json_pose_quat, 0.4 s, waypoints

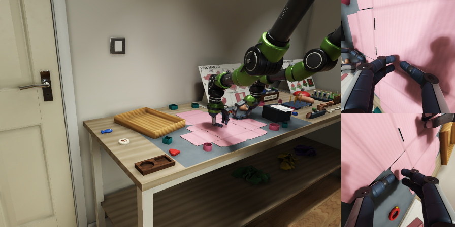R 624 -172 825, 32 61 -73, 34 64 68, 13, tips 0 -16 145, 12 14 147, -12 14 147. L 572 -2 824, 0 -54 -84, 0 84 -54, 10, tips 0 13 145, 12 -14 146, -12 -14 146. Base. Camera -256 910 1277, 78 -54 -32, -56 -83 3
{"right": {"position": [0.624, -0.172, 0.825], "rotation": [0.088, 0.223, 0.903, 0.358], "gripper": 0.013, "thumb": [0.000, -0.016, 0.145], "index": [0.012, 0.014, 0.147], "middle": [-0.012, 0.014, 0.147]}, "left": {"position": [0.572, -0.002, 0.824], "rotation": [0.001, -0.002, 0.959, -0.282], "gripper": 0.010, "thumb": [0.000, 0.013, 0.145], "index": [0.012, -0.014, 0.146], "middle": [-0.012, -0.014, 0.146]}, "base": [0.000, 0.000, 0.000]}

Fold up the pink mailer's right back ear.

{"right": {"position": [0.625, -0.160, 0.822], "rotation": [0.089, 0.227, 0.903, 0.353], "gripper": 0.012, "thumb": [0.000, -0.015, 0.145]}, "left": {"position": [0.572, -0.006, 0.818], "rotation": [0.000, -0.002, 0.959, -0.283], "gripper": 0.027, "thumb": [0.000, 0.030, 0.149], "index": [0.012, -0.015, 0.146], "middle": [-0.012, -0.015, 0.146]}}
